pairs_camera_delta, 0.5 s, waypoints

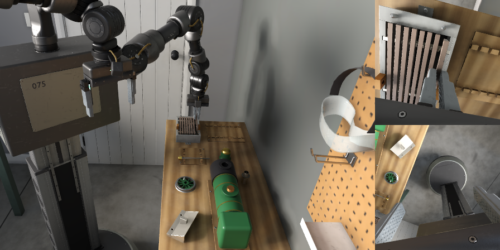R -200 -53 774, -6 84 53, -76 31 -57, 110. L 48 -44 1554, -5 87 50, 100 3 5, 6. Base. Camera 875, 6 -84 -53

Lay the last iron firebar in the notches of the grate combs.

R: position x=+1 y=+0 z=+0 rotation rx=-0.1 ry=+0.0 rz=+0.0 | L: position x=-1 y=+9 z=+5 rotation rx=+0.0 ry=+0.0 rz=+0.1 grip=-6 | base forward=+0 left=+0 turn_left=+0.0
